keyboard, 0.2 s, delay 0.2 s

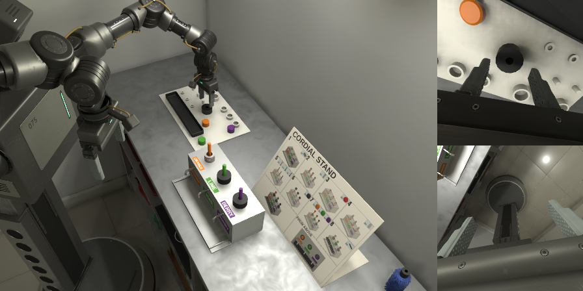R -248 660 608, 0 100 0, -21 0 -98, 110. L -52 1099 1336, 0 100 0, -62 0 79, 60. Base. Camera 1171, 0 72 69, 100 0 0

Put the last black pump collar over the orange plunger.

L> d1 f15
